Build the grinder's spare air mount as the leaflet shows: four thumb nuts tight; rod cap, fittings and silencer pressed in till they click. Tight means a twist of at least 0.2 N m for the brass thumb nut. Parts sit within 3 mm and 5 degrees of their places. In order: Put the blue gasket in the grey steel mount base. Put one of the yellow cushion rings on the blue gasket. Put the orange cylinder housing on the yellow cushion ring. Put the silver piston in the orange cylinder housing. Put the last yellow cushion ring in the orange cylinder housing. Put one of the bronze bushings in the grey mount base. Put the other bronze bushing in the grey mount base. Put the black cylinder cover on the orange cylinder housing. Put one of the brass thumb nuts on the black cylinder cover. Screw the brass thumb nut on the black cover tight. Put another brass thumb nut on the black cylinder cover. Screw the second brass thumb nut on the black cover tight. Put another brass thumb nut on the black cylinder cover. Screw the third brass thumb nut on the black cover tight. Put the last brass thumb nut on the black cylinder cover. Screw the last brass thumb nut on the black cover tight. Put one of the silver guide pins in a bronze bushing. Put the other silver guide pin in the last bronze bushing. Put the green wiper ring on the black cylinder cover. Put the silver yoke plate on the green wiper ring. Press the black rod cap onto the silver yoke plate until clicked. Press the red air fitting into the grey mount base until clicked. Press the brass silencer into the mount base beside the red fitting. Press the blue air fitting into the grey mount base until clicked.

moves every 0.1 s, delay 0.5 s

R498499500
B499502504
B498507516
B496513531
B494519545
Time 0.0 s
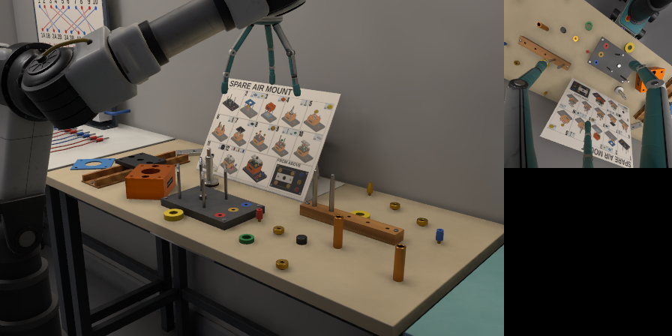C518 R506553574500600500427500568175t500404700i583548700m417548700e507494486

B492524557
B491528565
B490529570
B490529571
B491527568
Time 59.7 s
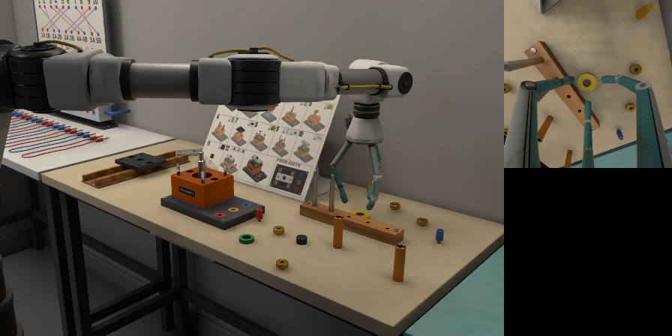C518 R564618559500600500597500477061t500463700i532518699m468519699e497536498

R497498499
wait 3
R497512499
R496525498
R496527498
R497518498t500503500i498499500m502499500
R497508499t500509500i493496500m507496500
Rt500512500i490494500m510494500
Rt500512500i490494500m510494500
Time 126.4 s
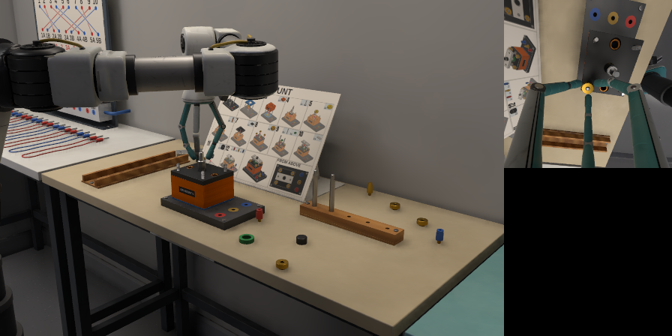C518 R465602598499600500421499439029t500479699i518510699m482511699e497534515

R498498499500426500500t500499500
R499498499501427500500
R499499499501427500500
R499499499500426500500e501499496
R499499499500426500500
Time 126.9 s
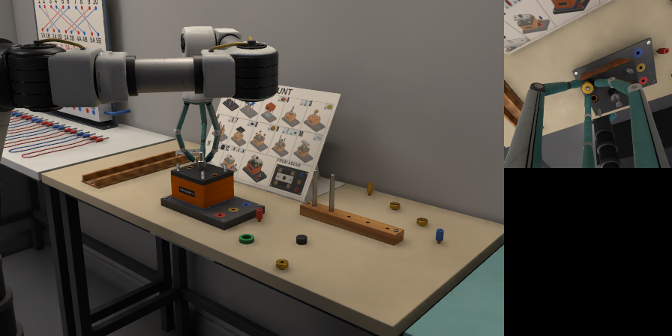C518 R465602598500600499509499400030t500479699i519511699m481511699e497534515

R499499500500426500500
R498500499500426500500
R499501499500426500500
R498501499500426500500
R499501499500426500500e500500498
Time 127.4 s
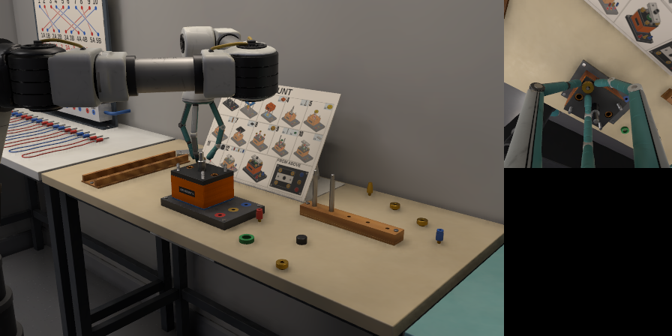C518 R465602598500600500589500454031t500478699i519511699m481511699e497534515

R499501500500430500500t500502500i498499500m502499500
R499500500500447500500t500507500i493496500m507496500
R499500499500467500500t500500501i499499500m501499500
R498500499500484500500t500506498i492495497m508495497
Rt500512496i484491494m516491494
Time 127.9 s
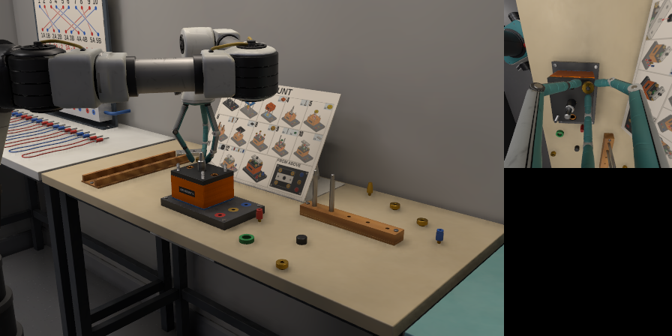C518 R465602598500600500586500551031t500478699i519511699m481511699e497535515

Rt500519493i476486490m523487490
Rt500511497i483489494m516491494
R499498499i485488494m516491494
hold
R499498499500503500500t500513495i483487492m519489492
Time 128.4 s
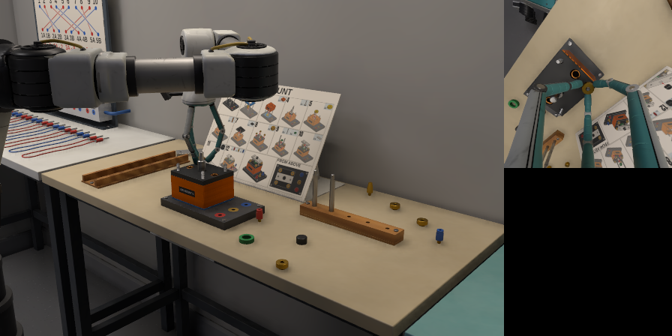C518 R465603598500600500545500590021t500483698i515509699m486508698e497535515

R498498499500522500500t500511497i485488494m516491494
R498498499500544500500
R498498499500562500500t500511497
R498498499500570500500t500513496i480489492m517488493e500498499
R498499499500573499500t500515494i477488490m519486491
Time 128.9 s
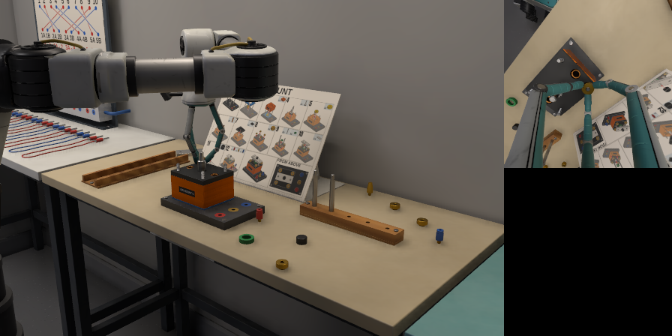C518 R465603598500600500544500590019t500484698i513509699m487507698e497535515

R498498500500574499500t500517494i475486489m521484490
R498499500500575500500t500514495i479488491m517487492
R499498500500575500500t500512496i482490492m515488493
R499498500500575500500t500514496i480488492m518486492
R499498500500575499500t500512496i483490493m515488493e501498496
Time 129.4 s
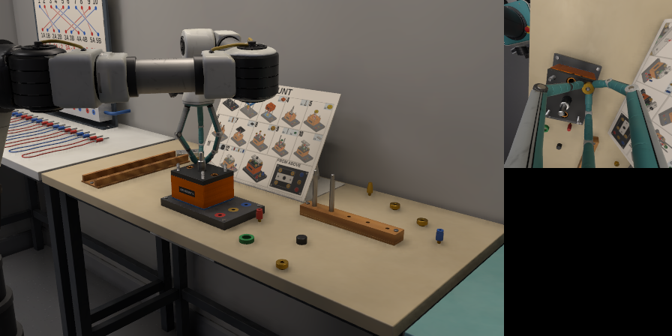C518 R465603598500600500593500535018t500484698i514508699m488508698e497534515

R498498500500575499500t500514495i480488492m518487492
R498498500500575499500t500511496i484491494m514489494
R499498500500575500500t500513496i482489493m517488493
R499499500500575500500t500515495i479488491m520486491
R499499500500575500500t500517494i477486489m522484489
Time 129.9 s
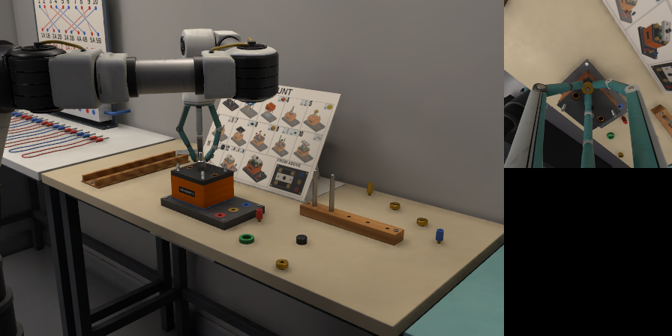C518 R465603598500600499579500439018t500484698i513508698m487507698e497535515

R499499500500575499500e500498498
R499498499500575499500
R499498499500575499500i477486490
R499499499500575500500
R500499499500575500500t500514496i481488492m518486492
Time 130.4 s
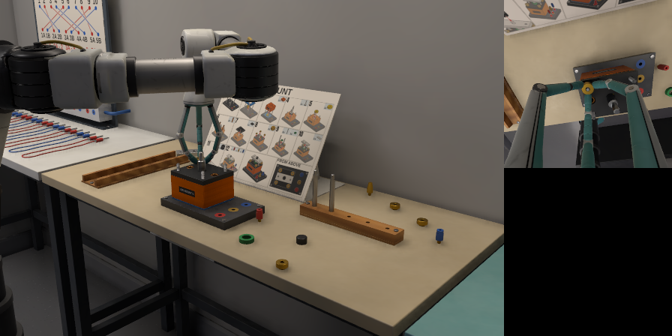C518 R465603598499600500490499401018t500484698i513508698m487508698e497535515

R500498499500575500500t500516494i479487490m521485490
R500498499500575500500t500514496i481488492m518486492e500498498
R499498499500575500500t500516494i479486490m521485490
R499498499500575500500t500517494i477486490m522484489
R499499499500575500500
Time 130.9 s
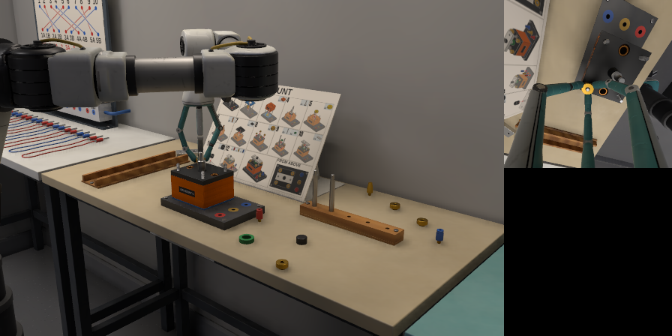C518 R465603598499600500410499457018t500484698i513508698m487507698e497534515

R499498499500571500500t500513496i483489493m517488493
R499498499500551500500t500504499i494496498m506496498
R499497498499523500500t500499500i501500500m499500500
R499497498500487500500t500499500i501501500m499500500
R499496499500458500500t500498500i501501500m498500500e500498499
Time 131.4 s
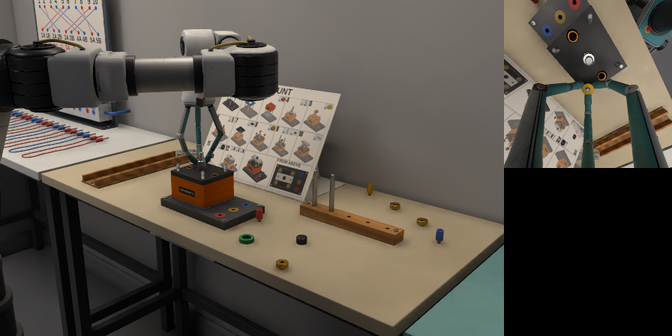C518 R465603598499600501416499554018t500484698i513508698m487507698e497534514

R499496499500440500500t500498500e500497499
R499496500500431500500
R498497500500428500500t500501500
R498497500500427500500
R498497499500426500500
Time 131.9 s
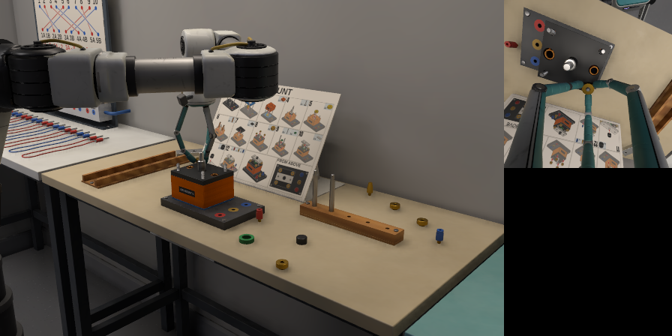C518 R465603598499600500431499572023t500482698i515510699m485509699e497535514

R499498499500426500500
R499499499500426500500e500499499
R499499499501426500500
R498498499501426500500
R498499499501426500500
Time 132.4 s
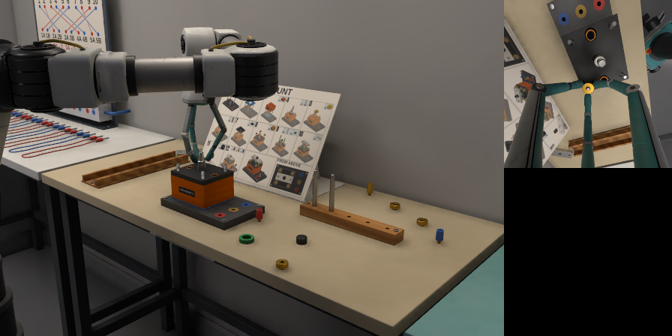C518 R465602598499600500401499485024t500482698i516510699m484509699e497534515

R498499499500426500500
R499499499500426500500
R499498499500427500500e500498499
R499498500501427500500
R498498500501426500500t500501499
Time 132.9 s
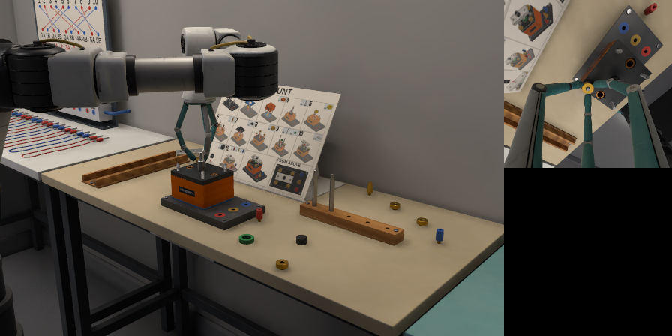C518 R465602598499600500460500408024t500482698i516510699m484509699e497534515

R498498499501426500500
R499499499500426500500
R499499499500426500500
R499499499500426500500e500499499
R499500499500426500500
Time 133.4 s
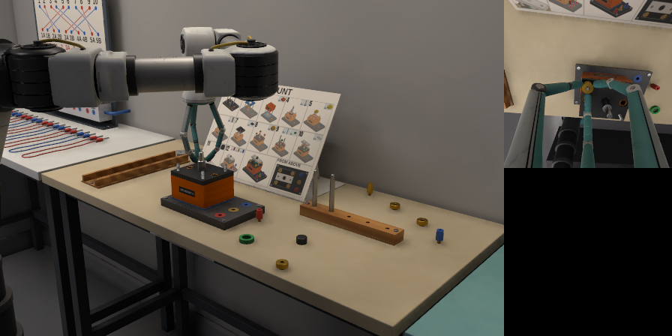C518 R465602598500600500556500417024t500482698i516510699m484509699e497534515

R499501500500426500500
R499501499500426500500
R499502499500426500500
R499501499500430500500t500498502i499499501m501500501
R498500500500447500500t500504502i497497501m503498501
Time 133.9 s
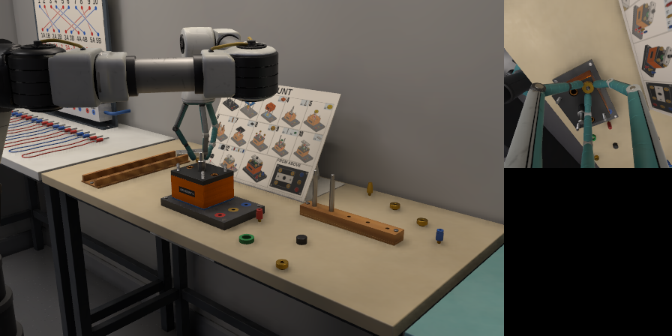C518 R465602598500600500600500503024t500482698i516510699m484509699e497534515

R498500499500467500500t500507501i501500500m504498500
R498500499500484500500t500501500m505497500e500497498
Rt500505497i490494496m510495496
R499499500t500512495i481488493m519490492
Rt500517494i476486491m524488490
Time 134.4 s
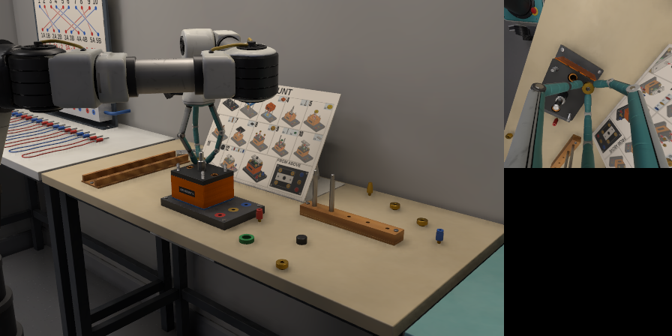C518 R465603598500600500556500583023t500482699i515509700m485508700e497535515

Rt500513496i481489493m519491492
hold
R498498500500504500500
R498498500500522500500
R498498500500544500500
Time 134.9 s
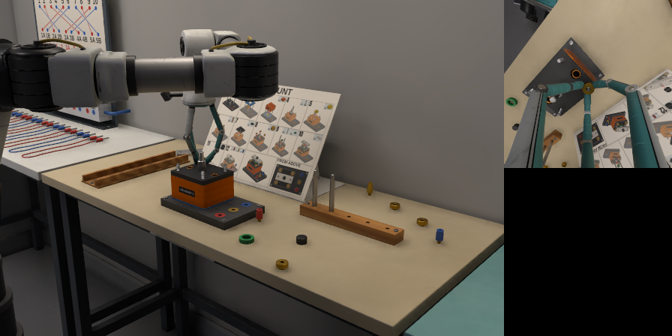C518 R465603598500600500544500590018t500485699i514508699m487506699e497534515

R498498500500561500500t500514496i480489493m521491492
R498498500500570499500t500516495i477487491m523490491
R498498500500573499500t500518494i475486490m526489489
R499499500500575499500t500519493i474485488m527488488e500499499
R499499500501575500500
R499498500501575500500
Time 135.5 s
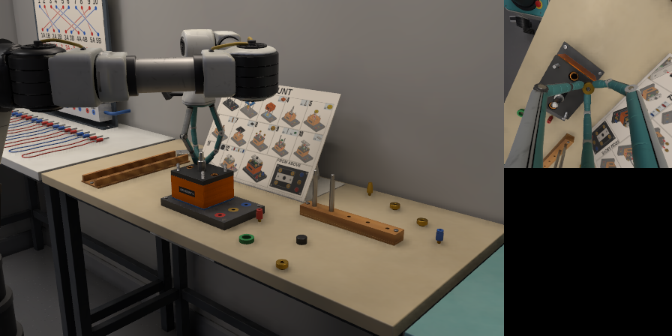C518 R465603598500600500573500569018t500485699i514508699m487506699e497535515

R499498500500575500500
R500498500500575500500
R500499500500575500500e500499499
R500499500500575499500
R500498499500575499500
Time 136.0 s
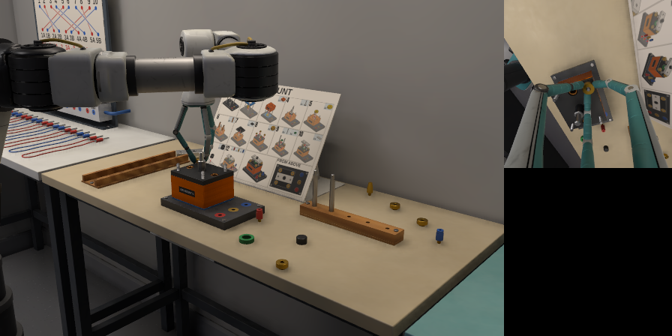C518 R465603597500600500597500476018t500485698i514508699m487506699e497535515

R500498499500575500500
R500498499500575500500
R500499499500575500500t500518493i473486488e500499498
R500499499500575500500
R500498498500575500500
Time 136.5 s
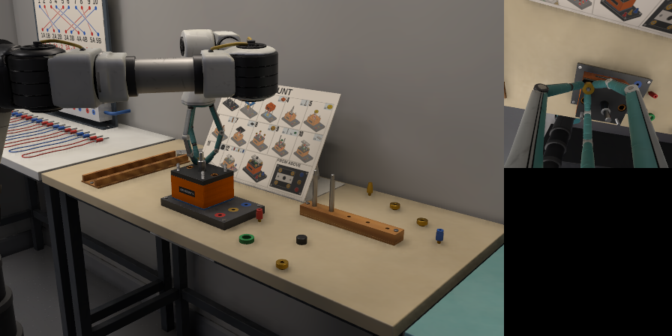C518 R465603598500600500530500405018t500485698i514508699m487506699e497535515

R499498498500575500500
R499499498499575500500
R499499498499575500500e500499499
R499498498499575500500
R498498498500575500500t500517494i473484488m528489488
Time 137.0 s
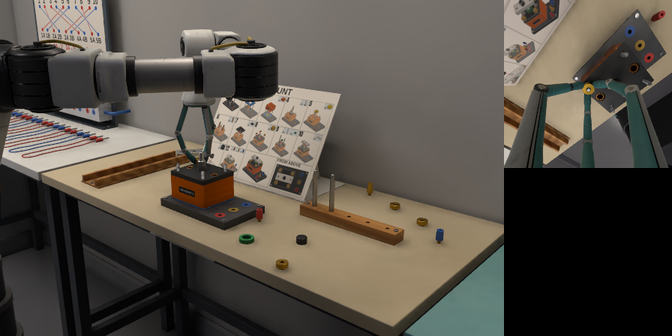C518 R465604598499600500435500424017t500486698i513509699m487506699e497534515

R498499498500575500500
R498499498500575500500
R498498498500571500500t500513496i479488492m521491492e500499498
R498498499500550500500t500504499i493496498m507497498
R498497499500523500500t500499500i500501500m499500500
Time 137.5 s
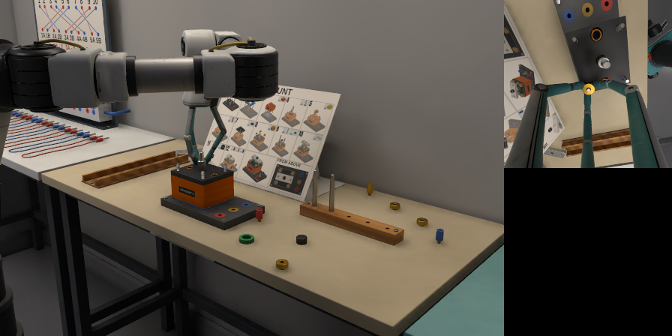C518 R465604598499600500401499516017t500486698i514509699m487506699e497534515

R498497499500487500500t500499500i500501500m499500500
R498496499500457500500t500499500i501501500m498500500
R498496499500438499500t500498500i501501500m499501500
R498496499500429499500t500497499i503501499m498502499
R498497499500425499500t500498499e500498500
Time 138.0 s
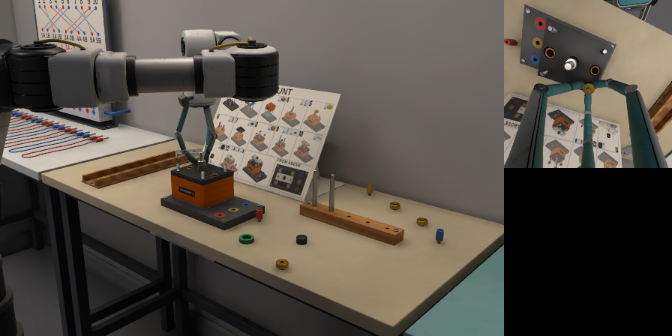C518 R465603598500600501443499582020t500484699i515509700m486508700e497534514

R499497500500424500500t500499500i502501500m498501500
R499499500500424500500t500499501m498501500
R499500500500424500500t500498501
R498501499500424500500m499501500
R498501499500423500500t500499501
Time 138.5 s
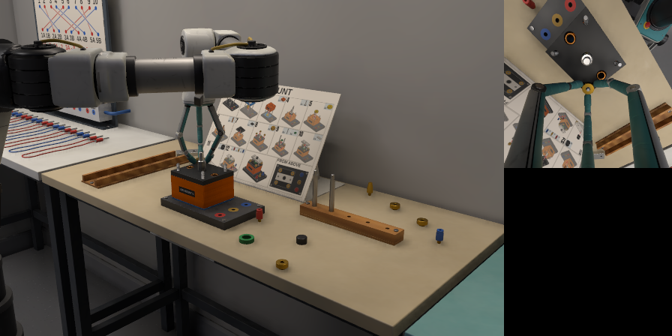C518 R465603598500600500403500522027t500481698i518511699m483509699e497534515

R499501499500423500500e500500498
R499501499500427500500t500502500i498498500m502499500
R499500499500445500500t500505500i494496500m507497500
R499500499500466500500t500505500i496497500m509495500
R499499500501483500500t500505500i496497500m504498500
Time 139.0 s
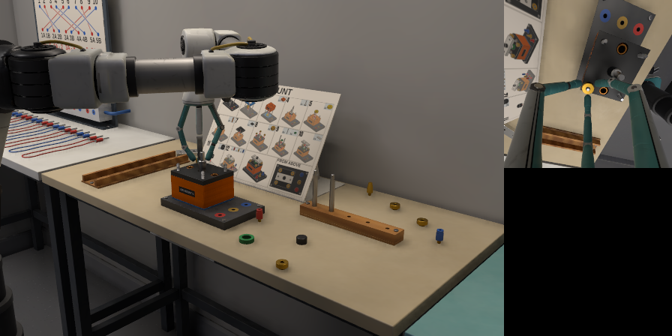C518 R465603598499600500431499427030t500479699i518511699m481510699e497535515

Rt500504498i495497498m504498498
Rt500511496i485491494m514493494
Rt500518493i477486489m524487489
Rt500513496i483489493m520491493
Ri483488493
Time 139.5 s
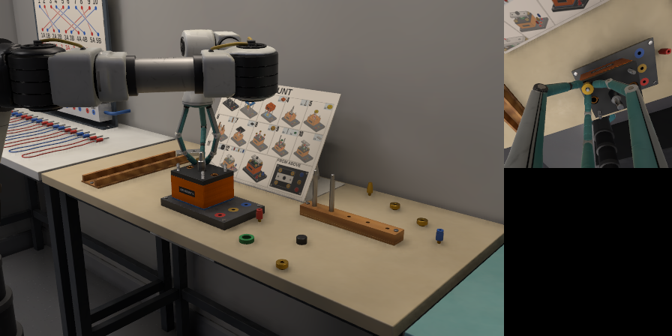C518 R465604598499600499494499400021t500482700i514509700m485508700e497535515

R499498499500502500500t500515495i480486491m522490491
R499499499500508500500t500518494i476484489m527488489
R499499499500516500500t500519493i475484488m527488488
R499498499500521499500m527488488
R499498499500524499500t500522492i470483486m530485486
R499498499500525499500t500525490i466481483m533483484
R500498499500526500500t500528488i463479480m536481481
